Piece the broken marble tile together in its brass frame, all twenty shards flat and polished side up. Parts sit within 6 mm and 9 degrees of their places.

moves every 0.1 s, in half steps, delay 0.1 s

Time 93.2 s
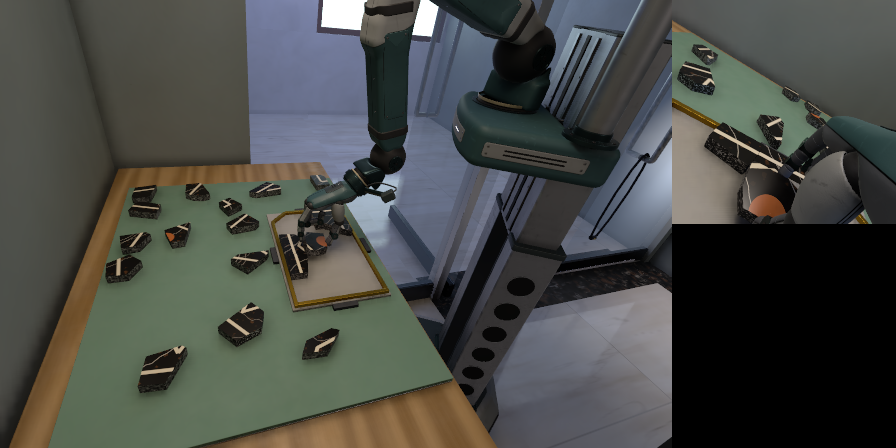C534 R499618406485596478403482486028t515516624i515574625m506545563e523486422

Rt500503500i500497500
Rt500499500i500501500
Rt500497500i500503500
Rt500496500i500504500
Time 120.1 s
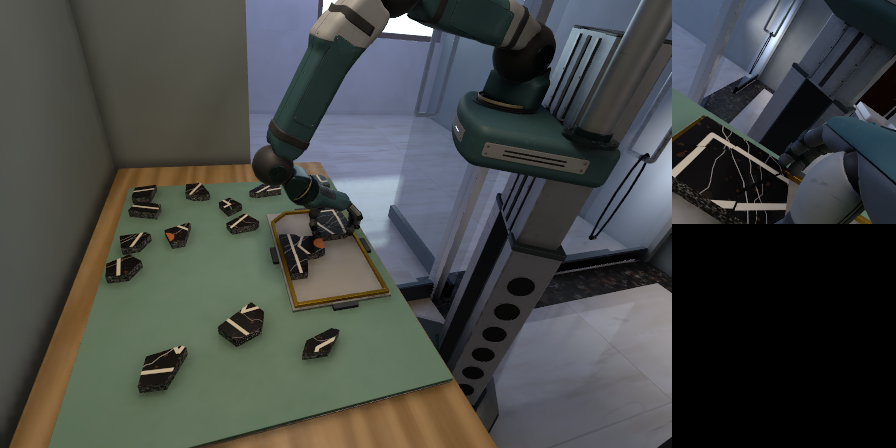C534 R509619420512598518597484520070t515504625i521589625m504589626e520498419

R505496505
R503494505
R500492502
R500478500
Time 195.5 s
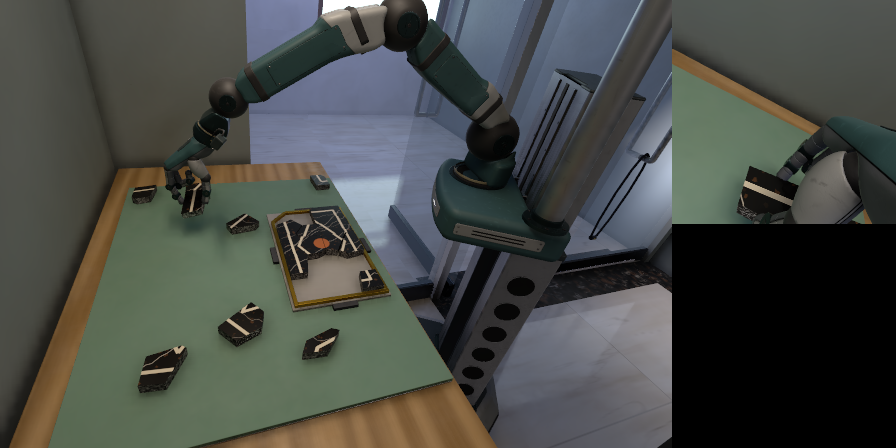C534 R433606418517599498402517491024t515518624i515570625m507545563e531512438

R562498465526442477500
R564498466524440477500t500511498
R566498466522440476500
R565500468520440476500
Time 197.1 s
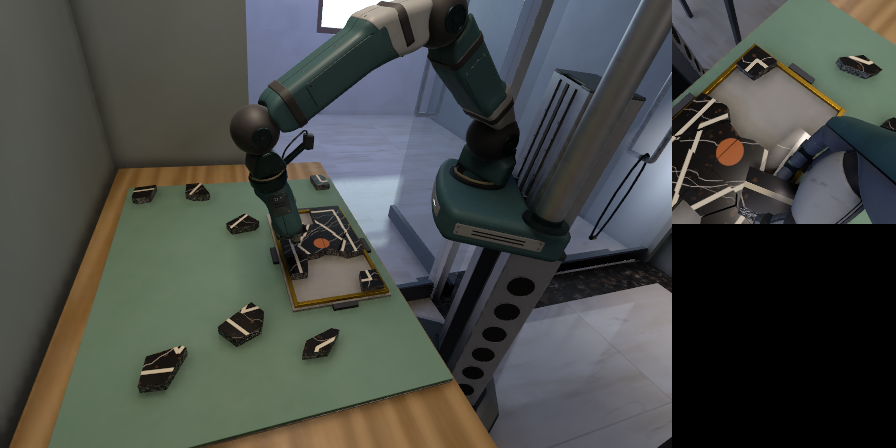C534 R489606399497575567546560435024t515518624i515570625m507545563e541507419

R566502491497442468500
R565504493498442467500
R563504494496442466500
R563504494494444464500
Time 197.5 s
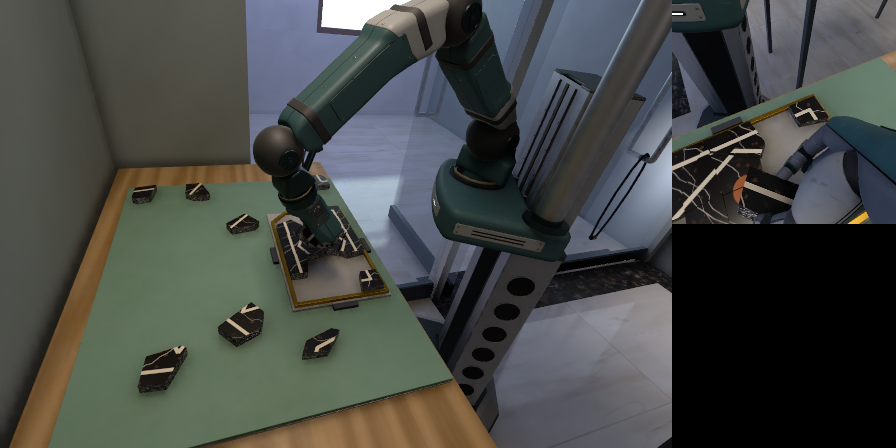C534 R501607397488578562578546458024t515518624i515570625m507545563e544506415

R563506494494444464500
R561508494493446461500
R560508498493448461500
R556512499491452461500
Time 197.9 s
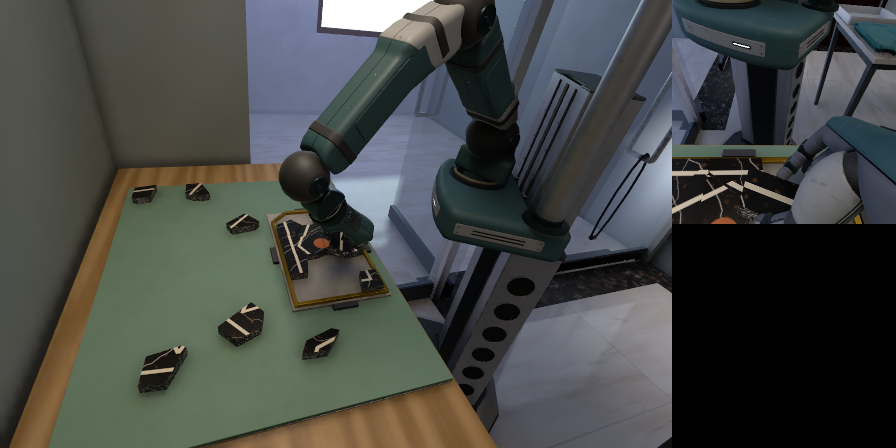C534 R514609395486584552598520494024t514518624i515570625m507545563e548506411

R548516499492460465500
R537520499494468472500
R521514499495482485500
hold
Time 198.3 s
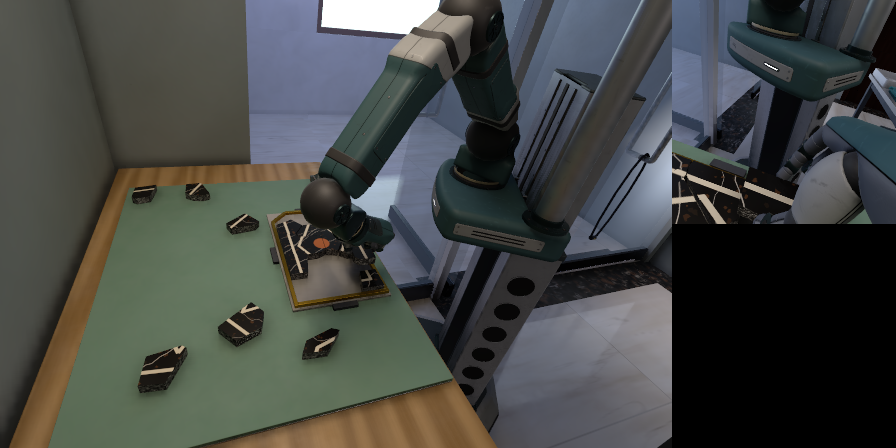C534 R525613394493590544597497522024t514518624i515570625m507545563e550508406

hold
hold
hold
hold
R500504500502502500500
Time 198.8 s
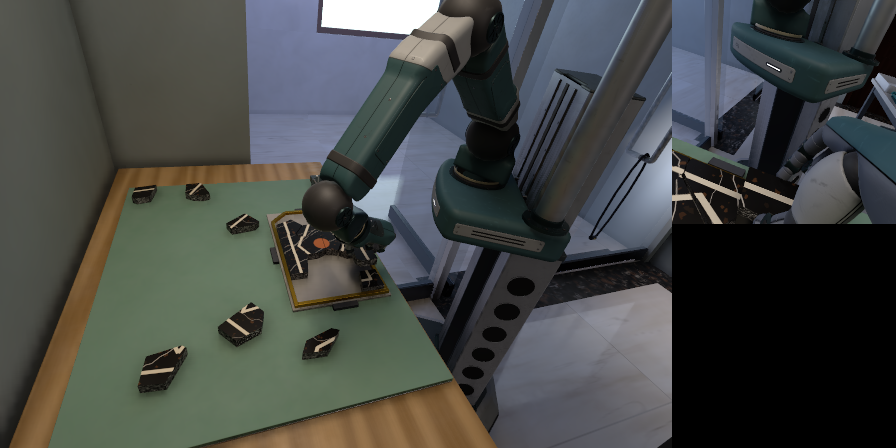C534 R525613394493590544597497522024t514518624i515570625m507545563e550508406

R500510500
R500514500
R500514500
R500514500
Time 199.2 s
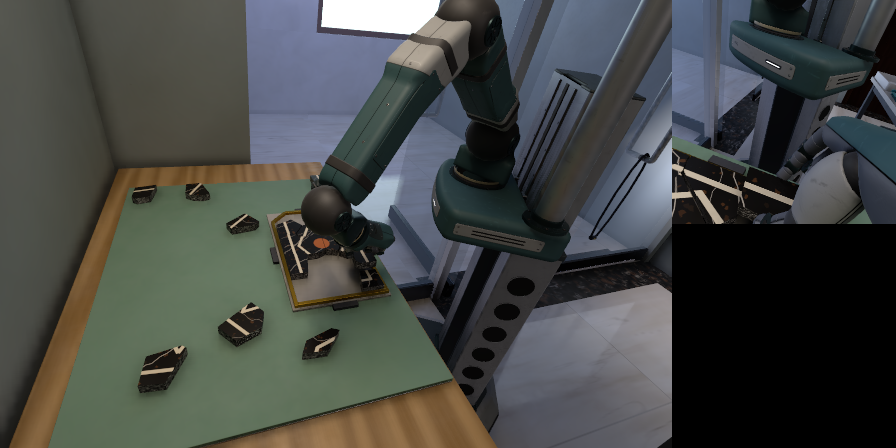C534 R525615394493589545598497521024t514518624i515570625m507545563e548510405

R500514500
R500514500
R500514500
R502510500
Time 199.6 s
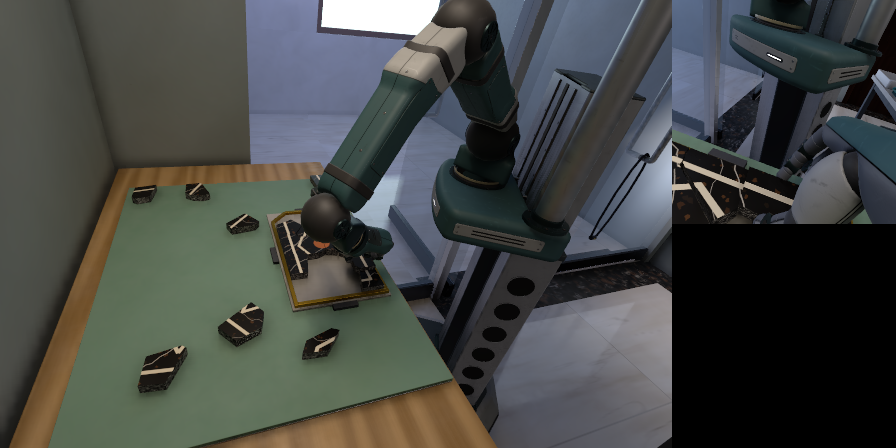C534 R525618394493589545598497521024t514518624i515570625m507545563e547511404

R502504500t500508499i501492499
Rt500503500i500497500
R500500500t500499500i500501500
Rt500497500i500503500
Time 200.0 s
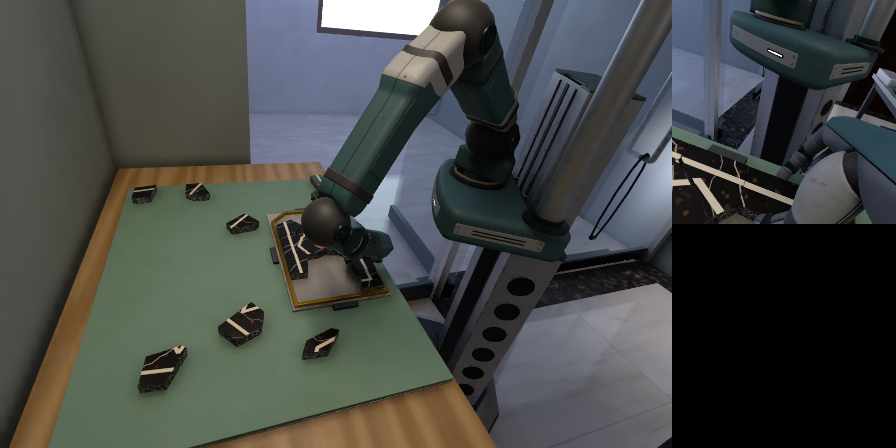C534 R525619394493589545598497521025t514518624i515571626m507545563e547512403

Rt500495500i500504500
Rt500496500
Rt500499500i500504500m500499503
Rt500502500m500499506
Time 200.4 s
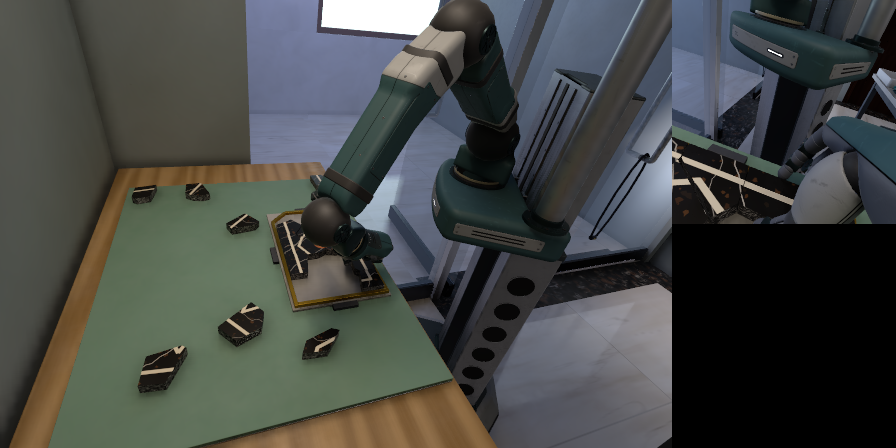C534 R525619394493589545598497521031t514514624i515575626m507545563e547512403

Rt501502500m500500507
Rm500500506
Rm500500506
Rt500501500
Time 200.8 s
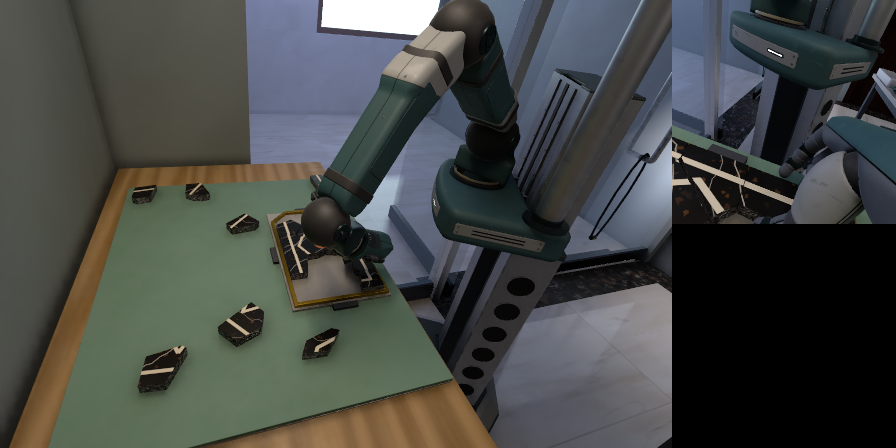C534 R525619394493589545598497521030t515515624i515577626m507544571e547512403

hold
R500496502502502500500
R493476502501506504500
R482458506500510510500t500495500i500505500
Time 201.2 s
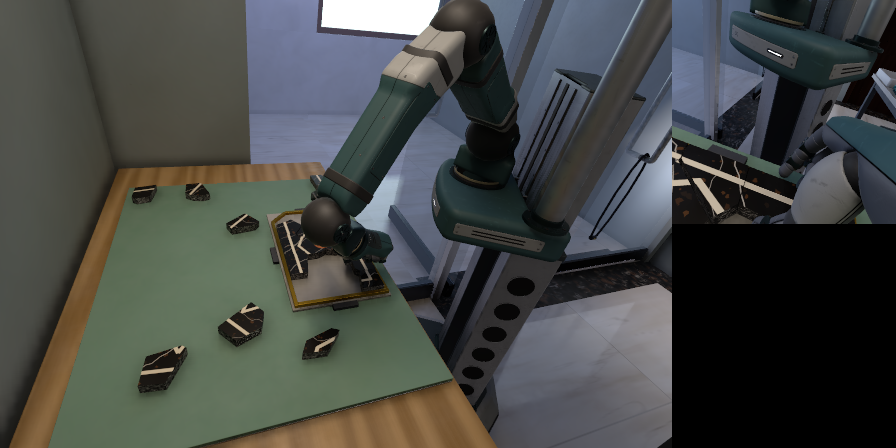C534 R525619394493589545598497520029t515516624i515577626m507544574e548511404

R459460515499526522500t500490500i500510500
R435472524500542535500t500491500
R419482530499552541500
R416486531498554543500
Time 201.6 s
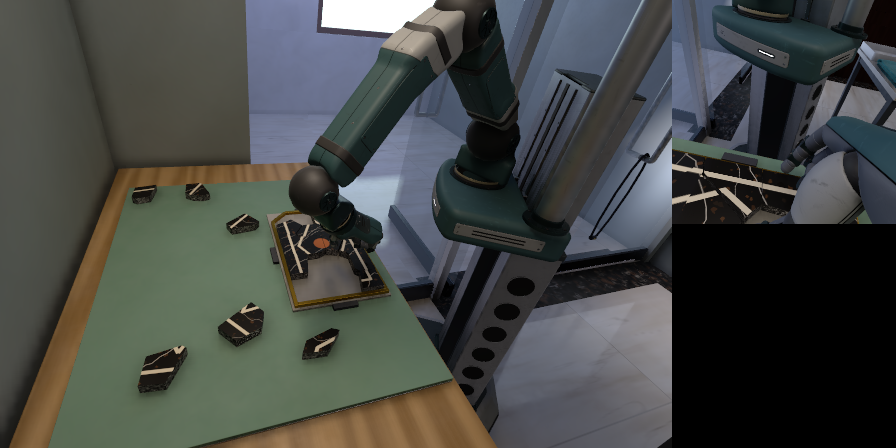C534 R516612397488588547599513502041t515509624i515586626m507544574e547506410

R418490532499556541500
R419492530499556539500
R416494531499556539500
R415494535497558538500
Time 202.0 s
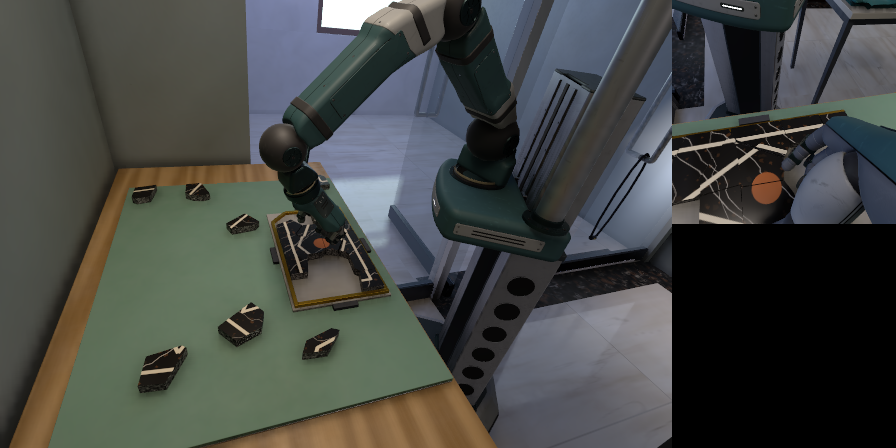C534 R497609405482583553583541463044t515507624i515587626m507544574e544504420

R415496537495558538500
R415498539493558537500
R414498543494558535500
R413498545492558535500
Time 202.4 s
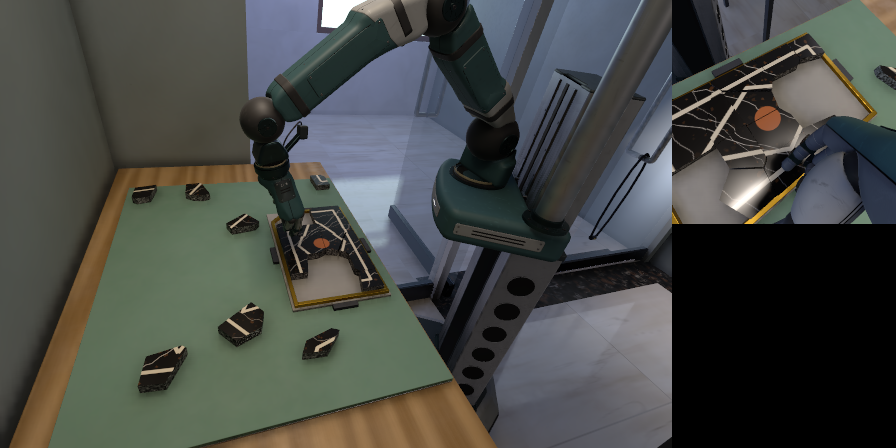C534 R479608413484580558545558432044t515507624i515587626m507544574e541503428

R413500547490558535500
R414502551488558534500
R413504555487556536500
R412504557485556536500
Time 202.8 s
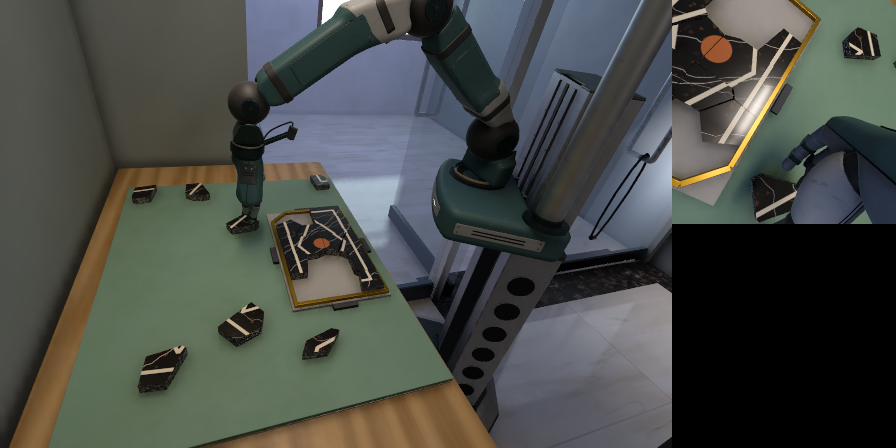C534 R460608424490581558496558419044t515507624i515587626m507544574e537505435

R414504560483556535500
R413506564481556537500
R412508565479556538500
R416512568477554538500
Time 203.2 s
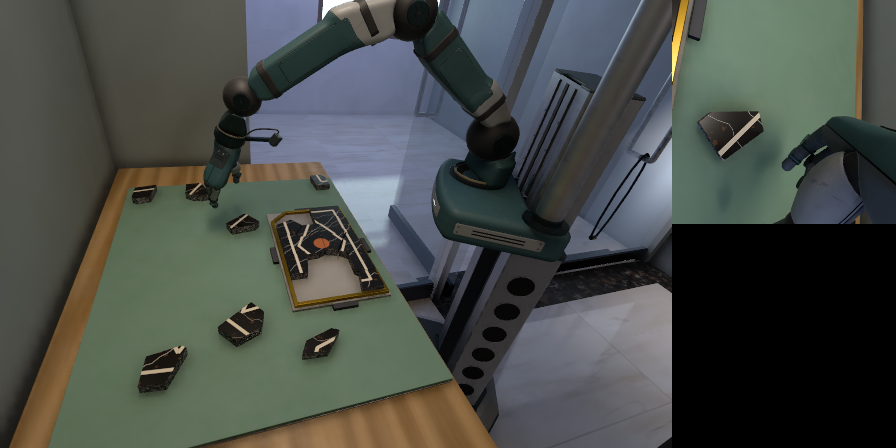C534 R441609436493585552449541425044t515507624i515587626m507544574e533508441

R417516571477552538500
R424520568477546536500
R442530554481536528500
R461536536487524520500
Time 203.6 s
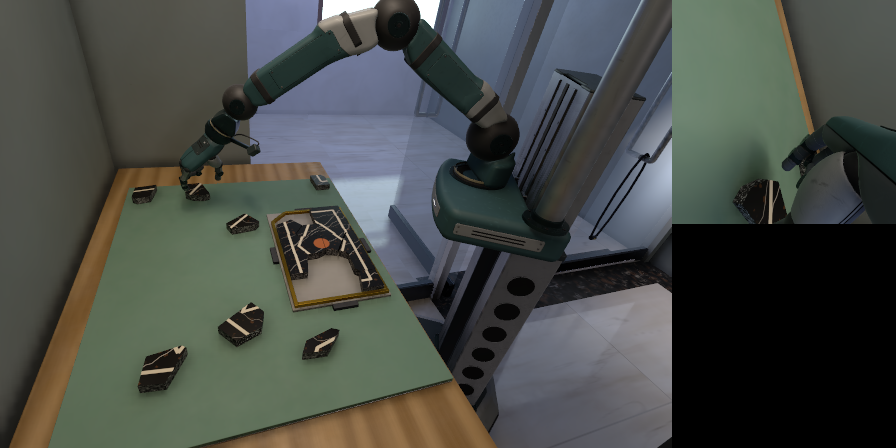C534 R423612451488591540416512447044t515507624i515587626m507544574e528514449

R479526518493510511500
R494510507499502506500
hold
hold
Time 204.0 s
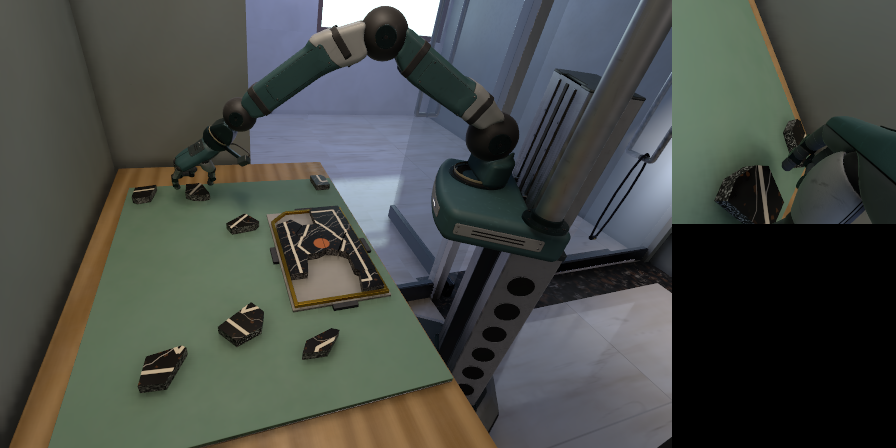C534 R418617456483592535410500456044t515507624i515587626m507544574e525519451

R500508498
R500514498t500506500i500497500
R500516498
R499514498t500506500
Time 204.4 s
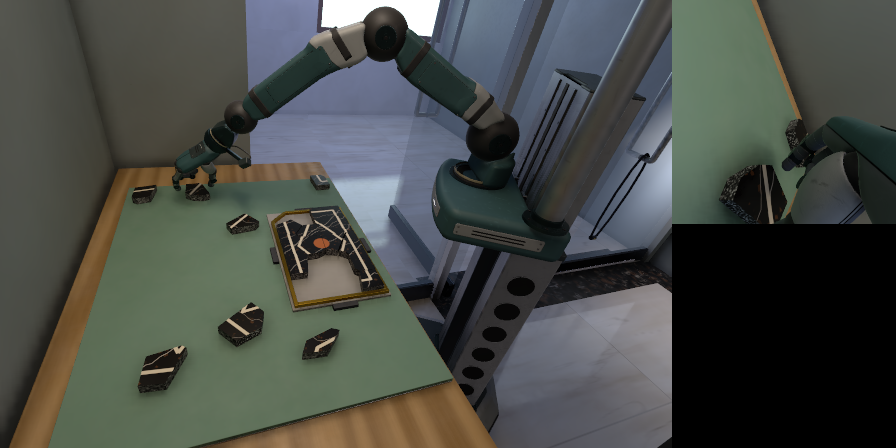C534 R418619455483592535410500456041t515509624i515586626m507544574e524520451

R500510498t500504500i500497500
Rt500503500i500497500
R500500500t500503500i500496500
Rt500503500i500496500
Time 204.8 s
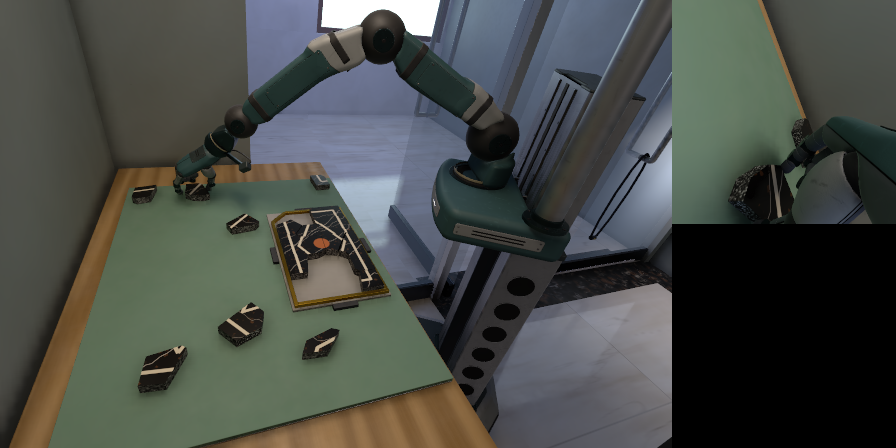C534 R418621455483592535410500456035t515514624i515583626m507544574e524521451

Rt500503500i500496500
Rt500504500i500495500
Rt500498500i500494500
Rt501502500i501496500
R500500500498502500500t501507499i501493499m500500498
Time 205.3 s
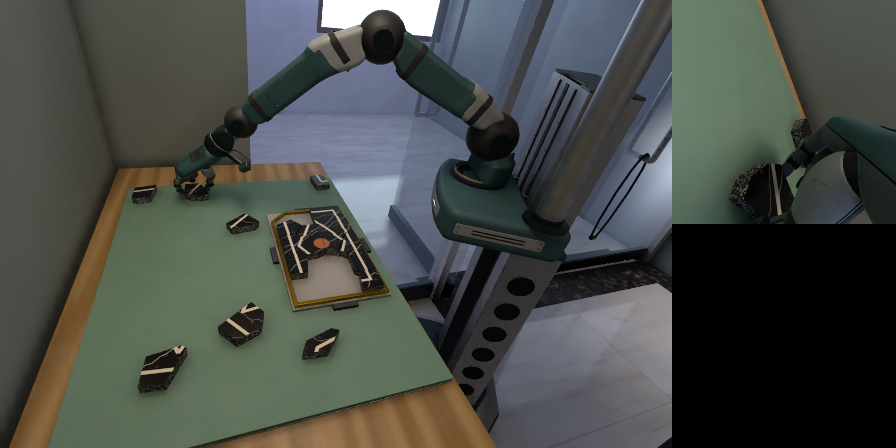C534 R418621455483592535410500456030t514515624i515578626m507544574e523521451

R500500502493508496500t501513498i501492498m500500497
R500498502487516493500m500500497
R497498503481522493500t501513498i501489498m500500497
R497498503479526493500t501511499m500500497
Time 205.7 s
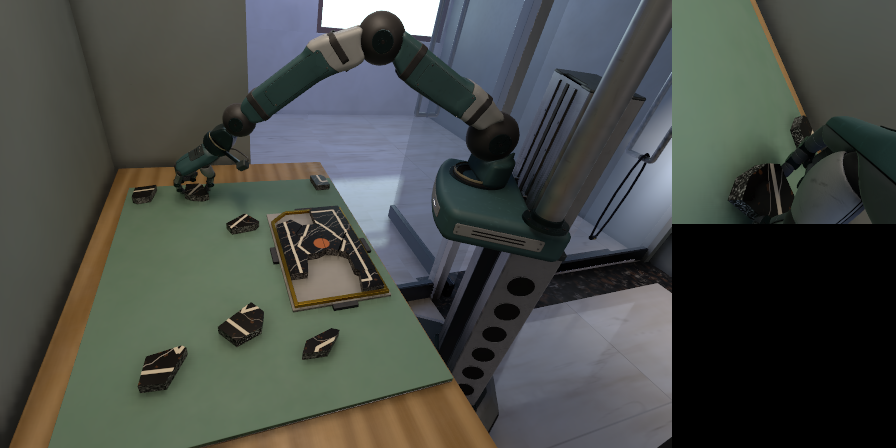C534 R418621455487594532408500461029t515517624i515577625m507544571e523521451

R497498505477528492500m500500497
R499498506479530495500m500500497
R499498506478530497500
R499498504478530497500m500500497
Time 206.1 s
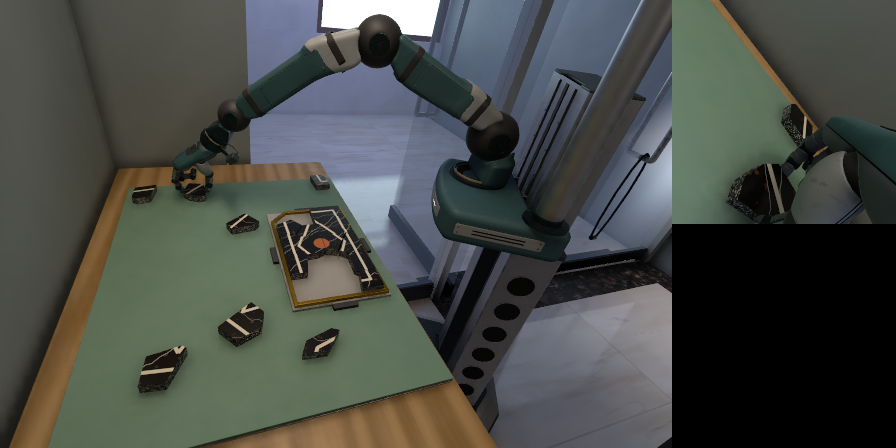C534 R417621456497598518402500481028t515517624i515577625m507544568e522523452

R499498504478530499500
R501500504479530501500m500500497
R501500504479530501500
R501500504479530501500
